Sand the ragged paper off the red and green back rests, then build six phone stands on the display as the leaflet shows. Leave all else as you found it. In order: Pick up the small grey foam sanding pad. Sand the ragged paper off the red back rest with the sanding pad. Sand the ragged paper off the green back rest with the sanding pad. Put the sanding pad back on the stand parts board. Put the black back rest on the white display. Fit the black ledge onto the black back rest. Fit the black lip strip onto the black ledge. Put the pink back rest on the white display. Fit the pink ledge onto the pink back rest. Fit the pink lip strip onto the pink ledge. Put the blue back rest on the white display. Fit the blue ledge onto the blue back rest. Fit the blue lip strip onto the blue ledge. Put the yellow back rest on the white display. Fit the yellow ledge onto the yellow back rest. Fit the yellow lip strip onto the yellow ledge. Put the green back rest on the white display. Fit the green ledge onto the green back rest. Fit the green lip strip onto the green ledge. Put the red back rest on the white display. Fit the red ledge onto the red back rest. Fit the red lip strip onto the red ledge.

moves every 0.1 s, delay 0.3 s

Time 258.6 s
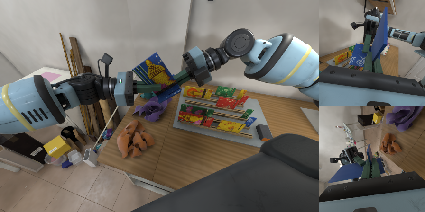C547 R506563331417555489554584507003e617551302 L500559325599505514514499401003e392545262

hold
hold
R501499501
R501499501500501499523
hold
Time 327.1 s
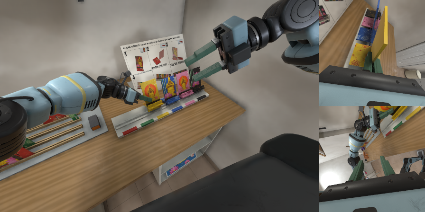C547 R519543321417555493554583508048e626545293 L490606358581554521547460422003e427549277

L500506500
L501505498
L501504498
hold
L500500500
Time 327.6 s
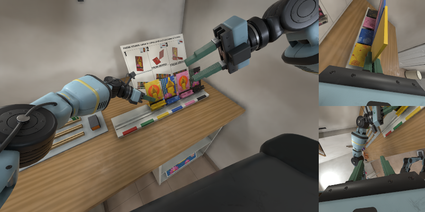C547 R519543321417555493554584508048e626545293 L492610360581554521547460422003e431553278

hold
hold
L500502500
L501503499499500500523
L500503499
hold
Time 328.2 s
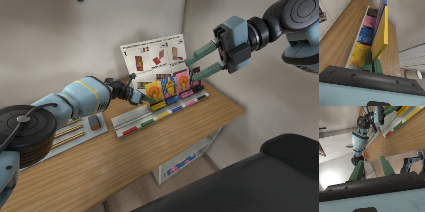C547 R519543321417555493554584508048e626545293 L492610360581554521547460422003e431553278

hold
L499499500
L490493498
L480486495
L474481493
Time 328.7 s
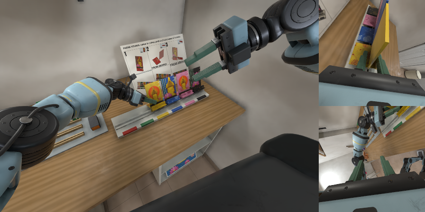C547 R519543321417555493554584508048e626545293 L492611360581554521547459422026e431554278

L473479492
L478471494
L484463496
L490455497
L494451497500501499500
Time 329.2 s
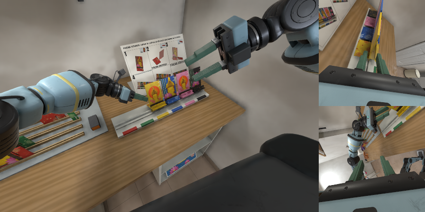C547 R519543321417555493554584508048e626545293 L480600356581554521547459422026e417542275

L496456495501501498500
L497465493503501497500
L498473492505502497500
L500481491505502497500e487489492
L501490494503501497500e492494495
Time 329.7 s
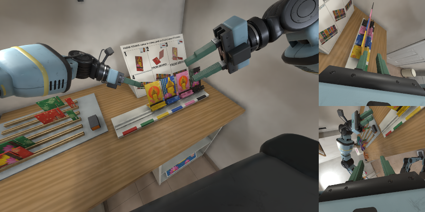C547 R519543321417555493554584508048e626545293 L476577354583552521546460421026e409528270

L500497498
hold
hold
hold
B501502503
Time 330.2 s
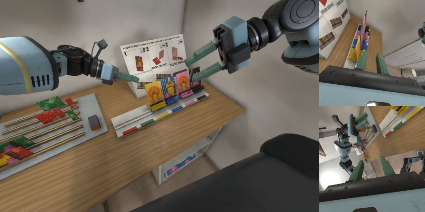C547 R519543321417555493554584508048e626545293 L476571351585548523543462418026e405525268

B502506508
B504509513
B505513519
B506517524
B508520529
B509523533
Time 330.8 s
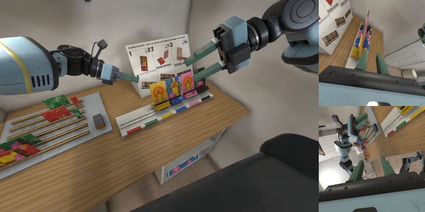C547 R518543321417555493554584508048e626545293 L476571351585548523543462418026e405525268

B510526537
B511529541
B511532545
B512534548
B513535550
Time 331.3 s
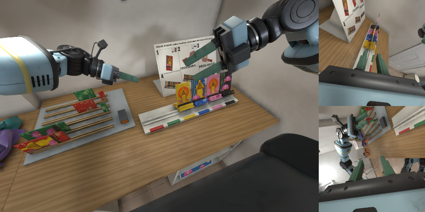C547 R518543321417555493554584508048e626545293 L476571351585548523543462418026e405525268

B513536552
B513538553
B513538554
B514538555
B514538555
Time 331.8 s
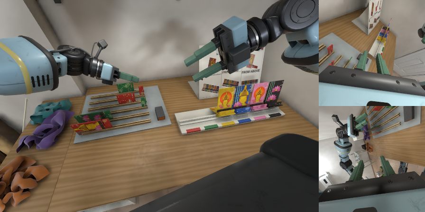C547 R518543321417555493554584508048e626545293 L476572351585548522543462418026e405525268

B513538553
B513537552
B513535550
B512533548
B511531545
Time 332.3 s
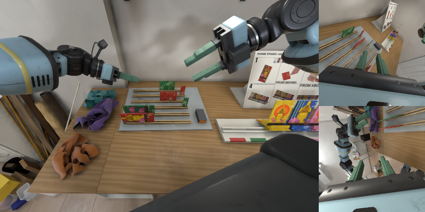C547 R519543321417555493554584508048e626545293 L476572351585548522543462418026e406525268

B511529541
B510526537
B509523533
B507520529
B506517524
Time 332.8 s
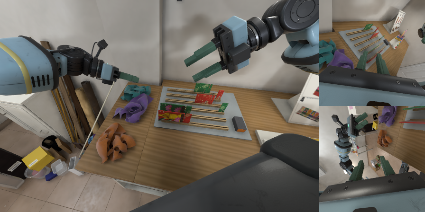C547 R519543321417555493555583508048e626545293 L476571351585548522543462418026e406525268

B505513518
B504509513
B502505508
hold
hold
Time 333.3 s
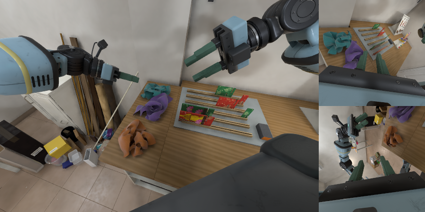C547 R519543321417555493555583508048e626545293 L476572351585548522543462418026e406525268

hold
hold
hold
R503506502502497497478 L501493494503502498500
R507512505504493495500 L504484487507504496500
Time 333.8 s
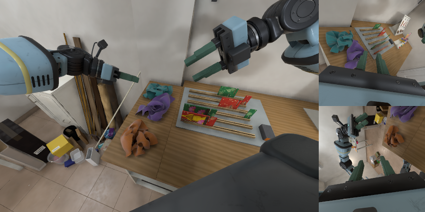C547 R519543321417555493554584508048e626545293 L476572351585548522543462418026e405525268

R509517507506490493500 L504478482510505493500
R510520508507488491500 L504476478511506492500
R511522509508487490500 L503479477511506492500
R512522510508487490500 L503482479511506492500
R512522510507487490500 L502487481510505493500
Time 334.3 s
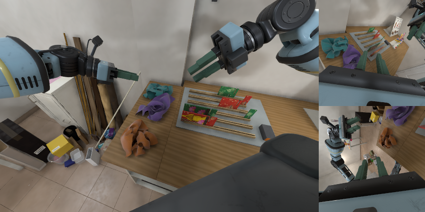C547 R522550324424564487561576523026e624547295 L477563344590537522534471411026e397525263

R512522510507487490500 L500492483509504493500
R512522510508488490500 L499496481509505493500e485516490
R512522511508488490500 L499498478510505492500e484518488
R512521511508487490500 L499500479510505492500
R512521511508487490500 L501503483508504493500
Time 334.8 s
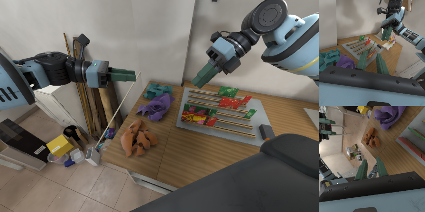C547 R529563329442579481564559549026e619549300 L478556333596520519522485404026e387532256

R512521511508488490500 L509504485507504494500
R513521511508488490500 L518504487506503495500
R513521511508487490500 L522503493504502497500
R512521511508487490500 L520502499
R512521512508487490500 L512501501
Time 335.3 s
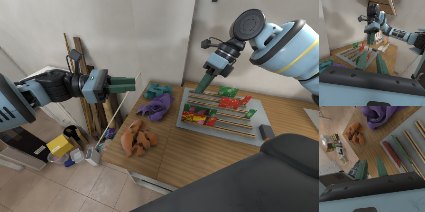C547 R536574335463591482559538571026e615550304 L482558323599505514514498401026e383543253

R512520512508488490500 L504500501
R512519511508488490500
R511517510508487490500
R509515509508487490500e497498503
R508513508508488491500
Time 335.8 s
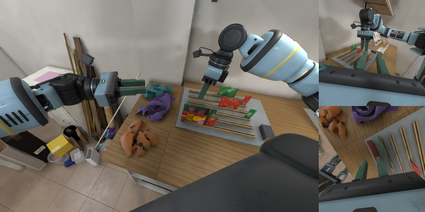C547 R543586342484598490544516588026e612552306 L488558323599504513513499401026e386545256

R508517508506492493500
R507523507503495496500
R505526506
R503523504
R501514501
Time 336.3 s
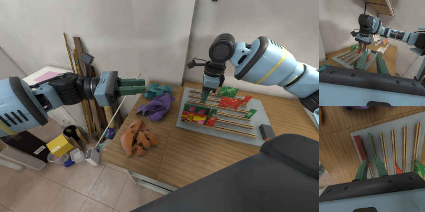C547 R547595346500600500527500596026e611553306 L488558323599504513513499401026e386545256

hold
hold
hold
R500507500
R500515499501500500500
R500519499
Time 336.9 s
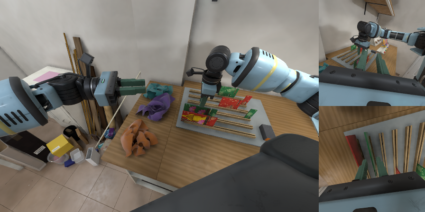C547 R548602347500600500527500596026e612555306 L488558323599504513513499401026e386545256

R500519500
R500517500
R500514500
R500508500
hold
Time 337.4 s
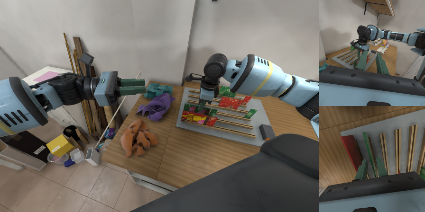C547 R548610347500600501527499596026e612559305 L488558323599504513513499401026e385545256

hold
R500500500500500500474
hold
hold
hold
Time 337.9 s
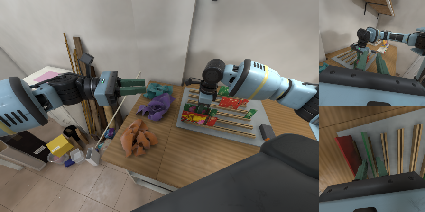C547 R548613347500600501527499596025e612559304 L488558323599504513513499401026e385545256

R500500500
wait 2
R500490501
R500479501
R500469501
R499461501e498485504
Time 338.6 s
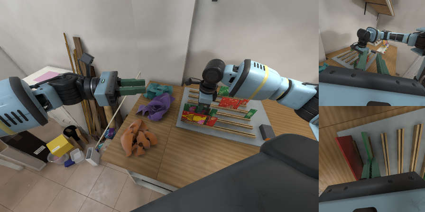C547 R548613347500600500527500596003e612559305 L488558323599504513513499401026e385545256

R498455499e497482505
R496452497
R492458495499499503500
R488466494500497507500
R486474493501495512500 L500500500
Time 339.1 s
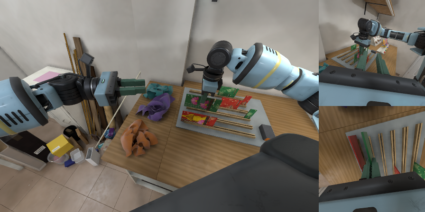C547 R547593347500600501527499596003e611552307 L488558323599504513513499401026e386545256

R484479493501494516500
R483481492501494517500
R481480490501494517500
R479480489501494517500
R479480489501494516500
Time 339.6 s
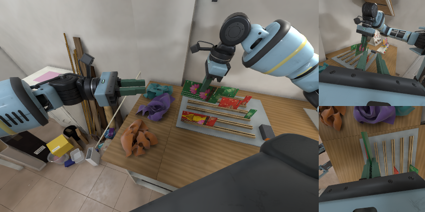C547 R540576343480598501519503598003e613549305 L487558323599504513513499401026e385545256

R480479489501494516500
R480479489501494517500e506499495
R479479489501493517500e506499495
R480478489501493517500
R480478489501494517500
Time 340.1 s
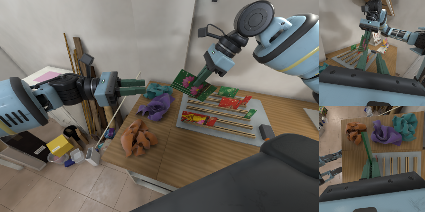C547 R529565337451587499507504600003e616549302 L487558323599504513513499401026e385545256

R481479489501494517500
R482482490501494517500
R484486491500494516500
R482491492500496512500
R479496493501498507500
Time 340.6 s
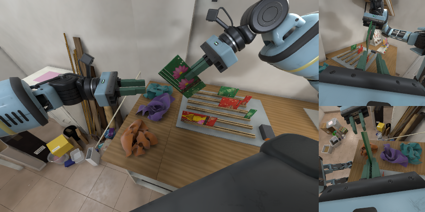C547 R518553331426567493493502600003e618551301 L487558323599504513513499401026e385545256

R478502494
R480507495
R489506498
R497502499
hold
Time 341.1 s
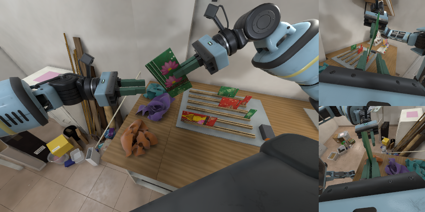C547 R507551327417555490487500599003e614555304 L488558323599504513513499401026e386545256

hold
L507501502
L515501504e510497509
L520501504e512497511
L520501503500501501500e512500510
